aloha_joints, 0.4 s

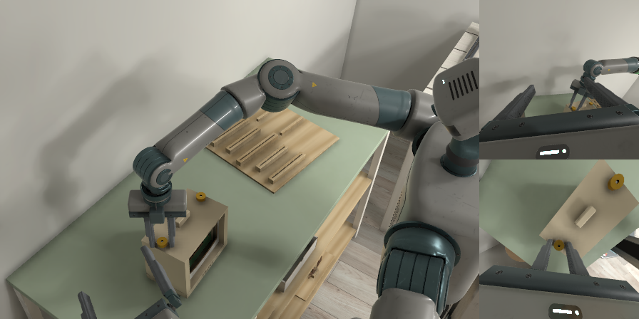R joints 104 -15 -115 57 -63 74 130, 633 192 183, 0 0 -100, -90 -44 0, 36. L joints -13 68 34 117 -63 40 -10, 570 437 408, 77 -63 -11, -54 -74 41, 128. Torso joints 723. Base. Camera 180 840 1223, 27 -67 -70, -91 -40 4
[-0.226, 1.195, 0.593, 2.040, -1.105, 0.703, -0.168, 1.00, 1.810, -0.264, -2.007, 1.003, -1.095, 1.293, 2.265, 0.28, 0.723, 0.000, 0.000, 0.000]

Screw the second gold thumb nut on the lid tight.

[-0.225, 1.195, 0.594, 2.040, -1.104, 0.704, -0.169, 1.00, 1.760, -0.242, -1.906, 1.004, -1.205, 1.354, 1.305, 0.28, 0.723, 0.000, 0.000, 0.000]
